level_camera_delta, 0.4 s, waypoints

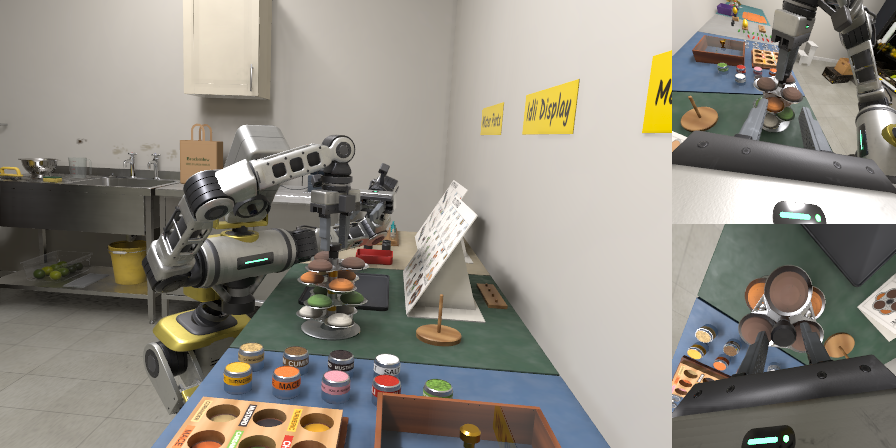R 6 241 1114, 0 100 0, 70 0 71, 46. L 76 202 1292, -36 27 -89, -93 0 38, 45. Base. Camera 441, 1 17 98, 100 -4 0

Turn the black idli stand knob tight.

R500500500500500500460 L500500500 B500500500
